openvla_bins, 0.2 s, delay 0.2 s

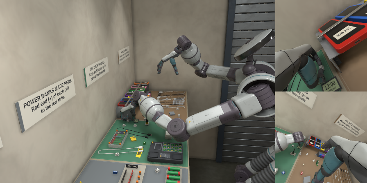R 233 -148 1689, 4 95 31, -91 -9 41, 119, tips 21 -14 152, 30 130 154, 6 130 155. L -80 239 1750, 4 95 31, 97 3 -22, 5, tips 24 -38 133, 27 -72 136, 9 -54 85. Base. Camera 773, -4 -95 -31

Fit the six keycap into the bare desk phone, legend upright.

128 128 128 128 128 128 255 128 128 128 128 128 128 128 128 128 138 115 107 129 149 135 0 128 128 128 128 128 128 128 128 128 128 128 128
